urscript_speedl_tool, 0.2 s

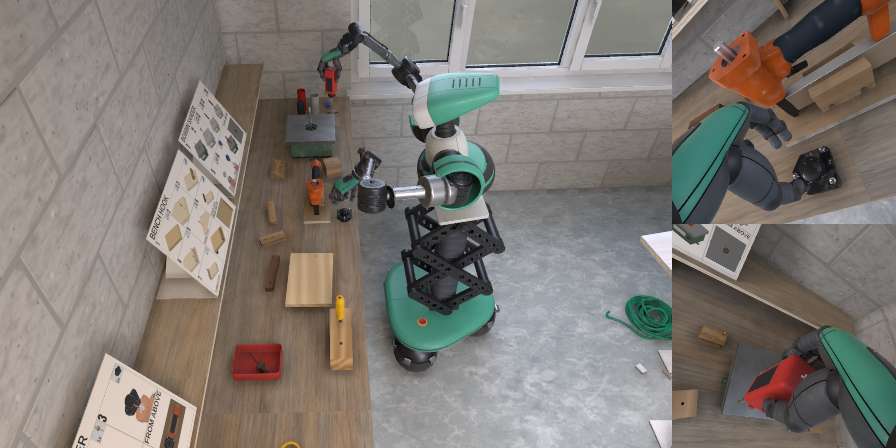R -50 1042 1983, 0 100 1, -96 -1 28, 35, tips 19 21 124, 21 72 126, 5 71 125, -12 67 121, -28 68 109. L -4 1385 1613, 0 100 1, 99 0 16, 47, tips 15 -16 124, 24 -78 125, 6 -77 125, -10 -40 66, -22 -40 59. Base. Camera 2256, -2 69 73, 100 3 0

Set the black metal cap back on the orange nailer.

speedl(in_tool([0.000, 0.000, 0.000, 0.00, 0.00, 0.00]), a=5) # right
rq_move(200) # right
set_thumb([0.000, 0.000, 0.000]) # right
set_index([0.000, 0.000, 0.000]) # right
set_middle([0.000, 0.000, 0.000]) # right
set_ring([0.000, 0.000, 0.000]) # right
set_little([0.000, 0.000, 0.000]) # right
speedl(in_tool([0.002, 0.001, 0.045, 0.00, 0.00, -0.04]), a=5) # left
rq_move(131) # left
set_thumb([0.000, 0.000, 0.000]) # left
set_index([0.000, 0.000, 0.000]) # left
set_middle([0.000, 0.000, 0.000]) # left
set_ring([0.000, 0.000, 0.000]) # left
set_little([0.000, 0.000, 0.000]) # left
set_base([0.000, 0.000, 0.00])
